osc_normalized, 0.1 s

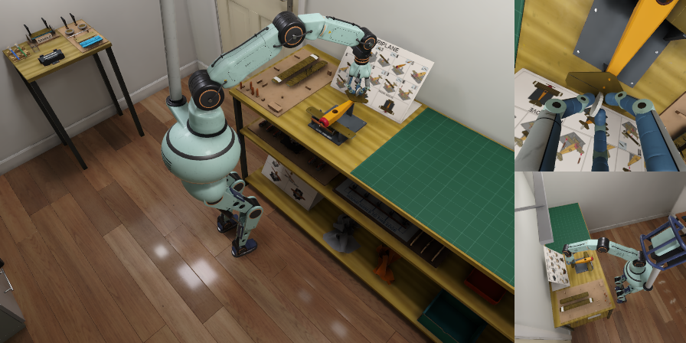R 633 -138 928, 2 -4 -100, -20 98 -4, 19, tips 0 -18 147, 15 8 147, -15 9 147. Base. Camera -402 -1114 2016, 29 57 -77, 86 -50 -4

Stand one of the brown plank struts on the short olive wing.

[-0.005, 0.010, 0.059, 0.000, -0.007, 0.000, 0.77, 0.000, 0.000, 0.000, 0.000, 0.000, 0.000, 0.000, 0.000, 0.000, 0.000, 0.000, 0.000]
